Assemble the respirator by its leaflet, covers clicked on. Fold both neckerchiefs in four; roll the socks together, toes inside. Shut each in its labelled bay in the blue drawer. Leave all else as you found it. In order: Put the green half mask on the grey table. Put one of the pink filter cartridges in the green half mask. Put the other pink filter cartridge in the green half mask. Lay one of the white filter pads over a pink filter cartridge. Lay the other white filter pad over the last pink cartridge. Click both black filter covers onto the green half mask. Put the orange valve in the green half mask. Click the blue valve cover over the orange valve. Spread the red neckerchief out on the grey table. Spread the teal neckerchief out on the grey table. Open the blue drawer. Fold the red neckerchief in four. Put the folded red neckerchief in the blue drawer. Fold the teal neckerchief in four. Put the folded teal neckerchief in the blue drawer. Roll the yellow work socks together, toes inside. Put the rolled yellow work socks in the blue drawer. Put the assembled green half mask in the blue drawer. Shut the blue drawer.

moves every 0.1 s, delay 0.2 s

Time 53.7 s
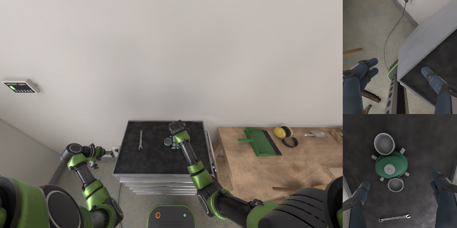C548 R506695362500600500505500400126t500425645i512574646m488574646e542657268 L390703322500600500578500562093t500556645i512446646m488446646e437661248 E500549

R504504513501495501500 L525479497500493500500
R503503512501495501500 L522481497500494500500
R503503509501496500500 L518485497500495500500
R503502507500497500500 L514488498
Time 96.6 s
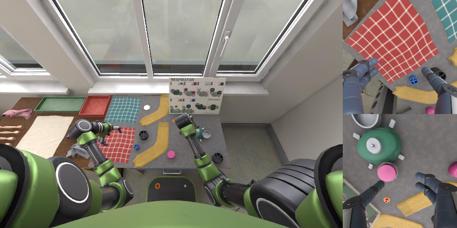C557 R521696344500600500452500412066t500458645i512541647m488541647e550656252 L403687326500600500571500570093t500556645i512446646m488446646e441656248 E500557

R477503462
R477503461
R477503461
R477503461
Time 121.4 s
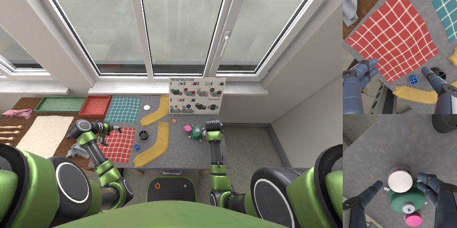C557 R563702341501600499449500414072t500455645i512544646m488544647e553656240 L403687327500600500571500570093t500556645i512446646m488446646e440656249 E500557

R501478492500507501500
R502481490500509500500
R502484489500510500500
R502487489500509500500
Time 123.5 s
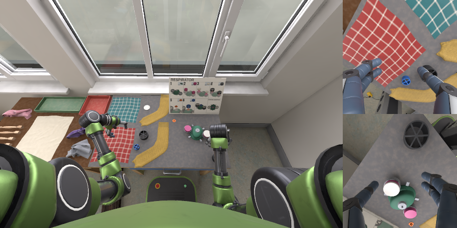C557 R568692322500600500430500428092t500445645i512554646m488554647e552654225 L414687343499600500585501552064t500539645i512458647m488458647e436655259 E500557

R510504467500505500500 L526499538500516500500
R510503467500505500500 L526499538501516500500
R510503467500504500500 L526499537501515499500
R509503469500504500500 L524499535501514499500
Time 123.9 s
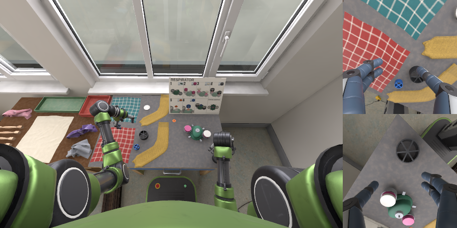C557 R572694311500600500426500433092t500445645i512554646m488554647e549651214 L422687356499600499594501535073t500545645i512455647m488455647e434652271 E500557

R508503473500503500500 L522499531501513499500
R507502478500503500500 L518499525501511500500
R505502483 L513500519501508500500
R503501489 L508500511500505500500
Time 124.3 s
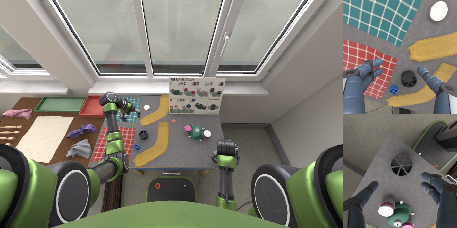C557 R574695303500600501424500435092t500445645i512554646m488554647e545647206 L429687366500600500598500522073t500545645i512455647m488455647e433649282 E500557

hold
hold
hold
hold
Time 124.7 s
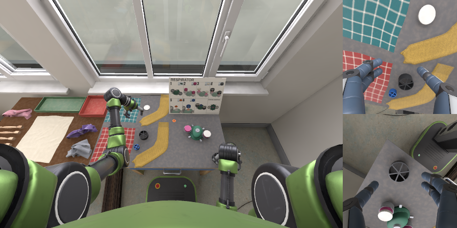C557 R575695299500600500423500436092t500445645i512554646m488554647e544646204 L432687370500600500599500516073t500545645i512455647m488455647e433647285 E500557

L502500503500497500500
L503501507500493500500
L504502513500489500500
L504503516501487500500
L505503519501485500500
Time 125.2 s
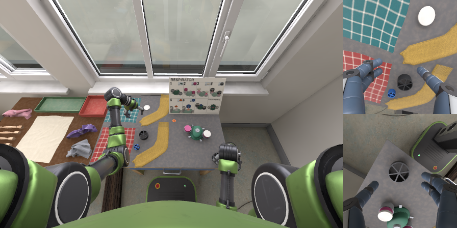C557 R575695299500600500423500436092t500445645i512554646m488554647e544646204 L432688372500600500598500520073t500545645i512455647m488455647e434647286 E500557

L505504520501484500500
L506504521501483500500
L506504521501483500500
L506504521500483500500
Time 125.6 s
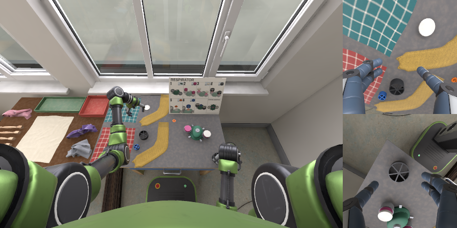C557 R575695299500600500423500436092t500445645i512554646m488554647e544646204 L434689379500600500593500537073t500545645i512455647m488455647e434646289 E500557

L506504521500483500500
L506503521501483500500
L506504521501483500500
L506504521501483500500
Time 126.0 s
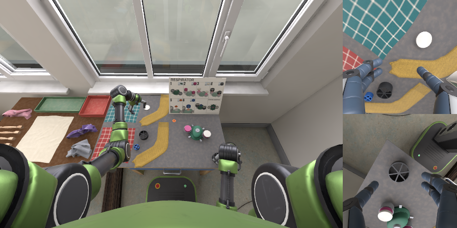C557 R575695299500600500423500436092t500445645i512554646m488554647e544646204 L436691386500600499583500555073t500545645i512455647m488455647e435644292 E500557

L505504521501483500500
L505504521501483500500
L506504521501483500500
L506505522501483500500
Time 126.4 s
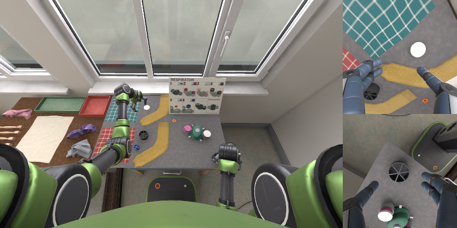C557 R575695299500600500423500436092t500445645i512554646m488554647e544646204 L438693393500600500571500571073t500545645i512455647m488455647e436642296 E500557

L506508522501484500500
L506515521500487500500
L506521520500492500500
L504522516
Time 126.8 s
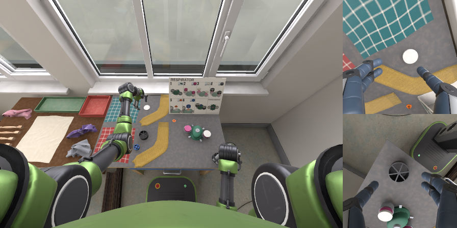C557 R575695299500600500423500436092t500445645i512554646m488554647e544646204 L440695401500600500555500583073t500545645i512455647m488455647e438638301 E500557

L503519511501498500500
L502512506
hold
hold
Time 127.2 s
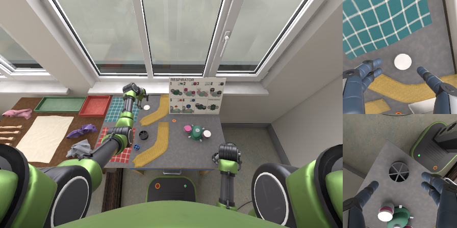C557 R575695299500600500423500436092t500445645i512554646m488554647e544646203 L441703407501600500551500586073t500545645i512455647m488455647e438634306 E500557

hold
hold
L501502499t500497500i500502500m500502500
L502506499t500488500i500509500m500509500
L503510499t500496500i500503500m500503500
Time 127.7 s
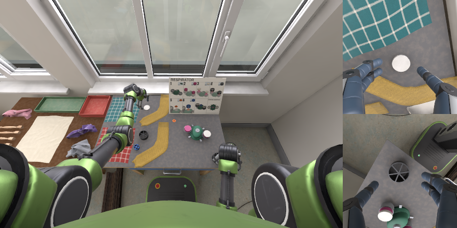C557 R575695299500600500423500436092t500445645i512554646m488554647e544646204 L441703407500600500551499586073t500545645i512455647m488455647e438634307 E500557

L504513499500501501500t500487498i500510499m500510499
L505514500t500504500i500499500m500499500
L506514500
L505512500
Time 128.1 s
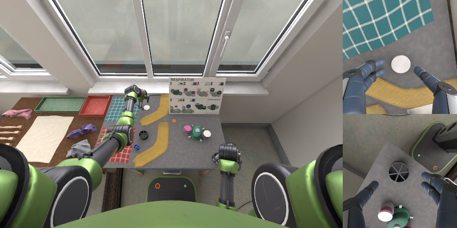C557 R575695299500600500423500436092t500445645i512554646m488554647e544646203 L443708407500600500551500586054t500535644i512463646m488463646e439633308 E500557

L504509499
hold
hold
L500500499
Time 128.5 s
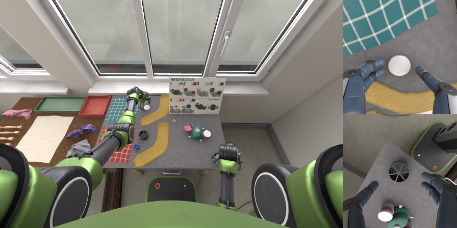C557 R575695299500600500423500436092t500445645i512554646m488554647e544646203 L444711407500600500551500586065t500542645i512460647m488460647e439632309 E500557

hold
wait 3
L500500499
L500501499
L500502499
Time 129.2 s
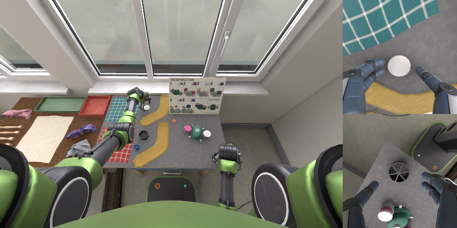C557 R575695299500600500423500436092t500445645i512554646m488554647e544646203 L444712407500600500551500586065t500542645i512460647m488460647e439632309 E500557

L500502499
L500502499
L500502499
L500502499
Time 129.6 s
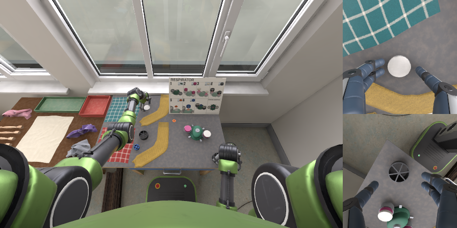C557 R575695299500600500423500436092t500445645i512554646m488554647e544646203 L444713407500600500551500586065t500542645i512460647m488460647e439632309 E500557

L500503499
L500503500
L500502500
L500499499
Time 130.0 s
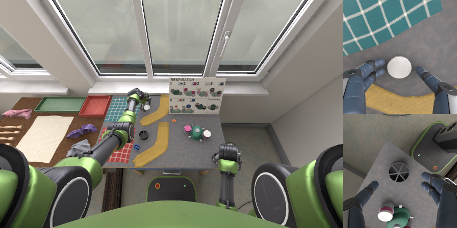C557 R575695299500600500423500436092t500445645i512554646m488554647e544646203 L444714407500600500551500586065t500542645i512460647m488459647e439631310 E500557

hold
hold
hold
hold
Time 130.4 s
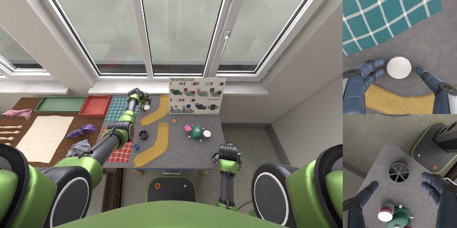C557 R575695300500600500423500436092t500445645i512554646m488554647e544646204 L444714408500600500551500586066t500542645i512459647m488459646e439631310 E500557

hold
L500499498500499499500t500498500i500502500m500502500
Lt500490500i500510500m500510500
L500499498t500488500i500512500m500512500
L501499498t500499500i500501500m500501500
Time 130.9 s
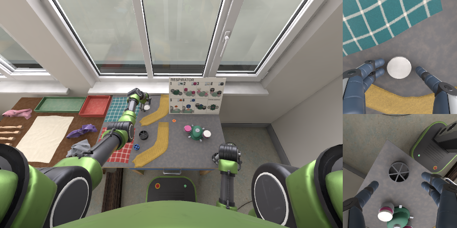C557 R575695299500600500423500436092t500445645i512554646m488554647e544646204 L444714407500600500551500586064t500541645i512460647m488460647e439631310 E500557

Lt500496499i500504499m500503499
Lt500496499m500503499
Li500504500
hold
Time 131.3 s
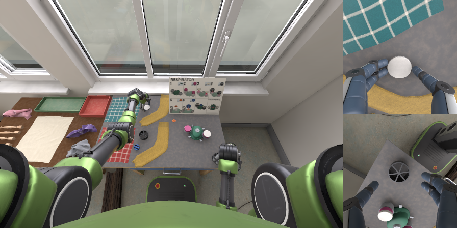C557 R575695299500600500423500436092t500445645i512554646m488554647e544646204 L444714407500600500551500586048t500533645i512468646m488467646e439632309 E500557

Lt500496500i500503500m500504500
hold
hold
Li500504500
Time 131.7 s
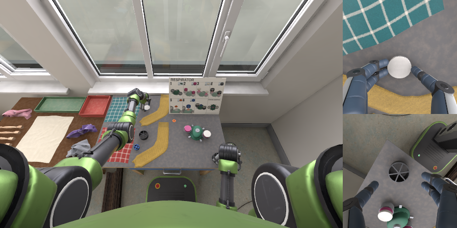C557 R575695299500600500423500436092t500445645i512554646m488554647e544646203 L444714407500600500551500586047t500532645i512468647m488468646e439632309 E500557

hold
Lt500496499
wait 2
L500498499
L500495499
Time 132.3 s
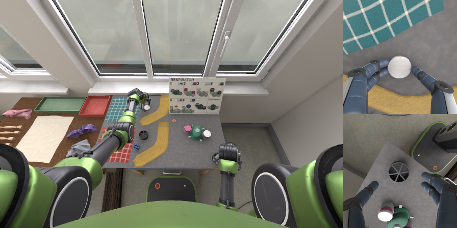C557 R575695299500600500423500436092t500445645i512554646m488554647e544646204 L444714407500600500551500586046t500531645i512469647m488468646e439632309 E500557

L500492499
L500490499
L500489499
L500489499i500504499m500504500
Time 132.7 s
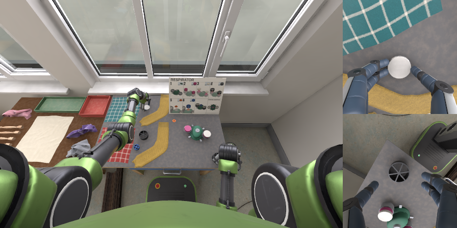C557 R575695299500600500423500436092t500445645i512554646m488554647e544646203 L444712407500600500551500586045t500531645i512469647m488469646e439632309 E500557

L500490499
L500493499
hold
hold
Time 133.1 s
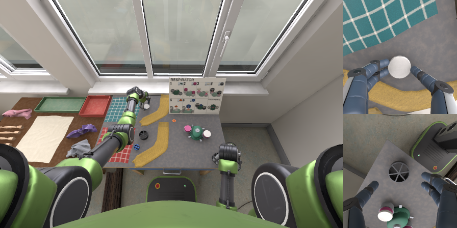C557 R575695299500600500423500436092t500445645i512554646m488554647e544646203 L444709407500600500551500586044t500531645i512470647m488469647e439633308 E500557

L500498499
hold
hold
hold
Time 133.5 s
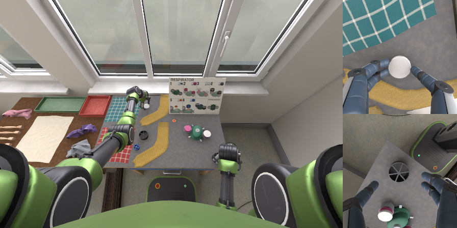C557 R575695299500600500423500436092t500445645i512554646m488554647e544646203 L444708407500600500551500586044t500531645i512470646m488470647e439633308 E500557

L501493495
L503486491500501501500
L505478485
L507473481
L511472476500502500500
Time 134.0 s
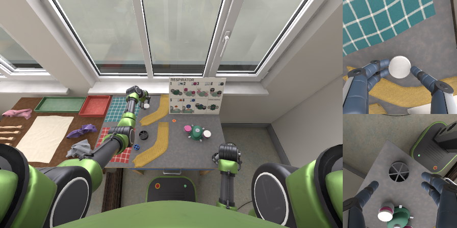C557 R575695299500600500423500436092t500445645i512554646m488554647e544646203 L445705405500600500551500586044t500531645i512470646m488470647e440636304 E500557

L516475473499503500500
L522483470499505500500
L526489469499506500500
L527493468500508500500
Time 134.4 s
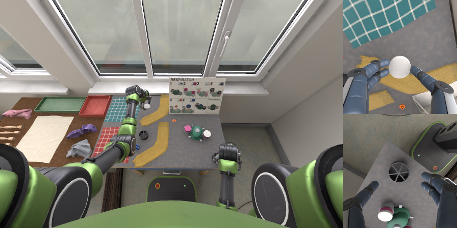C557 R575695299500600500423500436092t500445645i512554646m488554647e544646204 L450696397500600500554500584044t500531645i512471646m488470647e442642295 E500557

L528495468500508500500
L528495468500508500500
L529496468499508500500
L529496468499508500500
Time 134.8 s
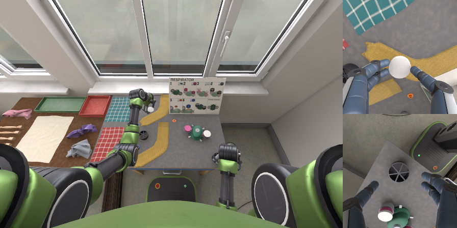C557 R575695299500600500423500436092t500445645i512554646m488554647e544646204 L459694386499600501561500579043t500531645i512471646m488470647e444647286 E500557

L529496468499508500500
L529496469500508500500
L530496471500508499500
L533498474500507499500
